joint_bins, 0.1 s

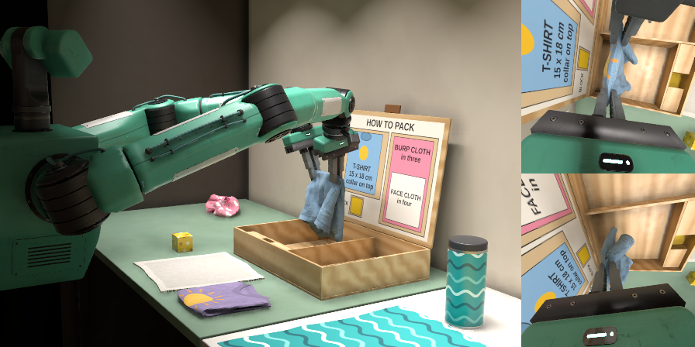R joints 112 10 -114 50 -55 71 122, 801 -49 216, 20 25 -95, -98 -1 -21, 7. L joints 104 12 -94 49 106 -79 -55, 804 52 213, 20 -26 -94, -98 1 -21, 7. Torso joints 506. Base. Camera -213 -1434 493, 49 86 -15, 87 -49 0

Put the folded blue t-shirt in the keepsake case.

124 125 128 120 128 128 125 10 125 124 129 119 127 128 123 10 128 128 128 128
